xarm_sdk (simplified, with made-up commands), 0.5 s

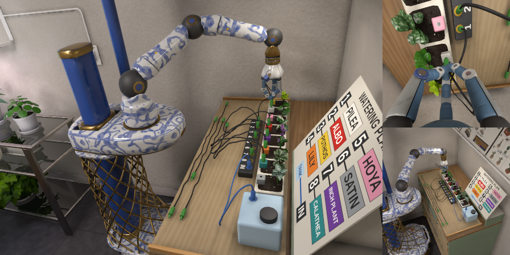R 583 247 138, 1 -1 -100, -74 67 -2, 0, tips 0 -2 143, 7 4 148, -7 4 149. Base. Camera 622 -910 661, -31 81 -50, 95 29 -11
arm.set_servo_cartesian([583.0, 247.2, 138.1, -179.0, 0.1, -132.3])
arm.set_gripper_position(0)
arm.move_thumb(0.0, -2.2, 143.3)
arm.move_index(6.7, 3.8, 148.5)
arm.move_middle(-7.0, 3.6, 148.7)
base.move(0.0, 0.0, 0.0)

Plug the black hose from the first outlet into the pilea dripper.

arm.set_servo_cartesian([583.6, 247.1, 132.6, -179.0, 0.0, -132.3])
arm.move_thumb(0.0, -12.6, 145.6)
arm.move_index(10.1, 5.9, 145.3)
arm.move_middle(-9.4, 5.8, 145.5)
base.move(0.1, 0.0, 0.0)
